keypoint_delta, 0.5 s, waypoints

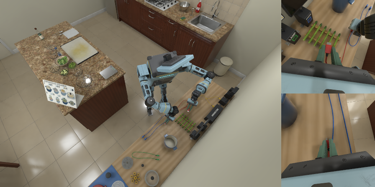R 276 1606 571, -43 81 -39, -75 -8 66, 9. L 533 1472 676, -30 77 -56, -88 1 48, 20. Base. Camera 1643, -2 85 52, 100 2 0

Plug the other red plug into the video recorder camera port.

R507506494514498488507503494 L500500500517501490483501509
